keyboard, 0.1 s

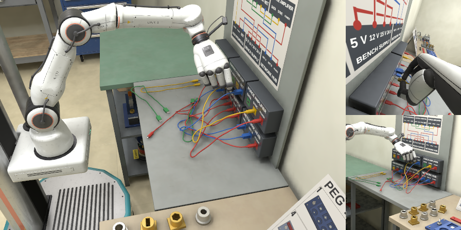R 187 612 926, 35 93 -7, 15 -13 -98, 0, tips 25 53 154, 26 79 156, 9 65 88, -15 61 79, -32 60 72. Base. Camera 775, -2 62 78, 100 3 0

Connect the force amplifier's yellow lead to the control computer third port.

> middle 0 -1 1 little 0 -1 0
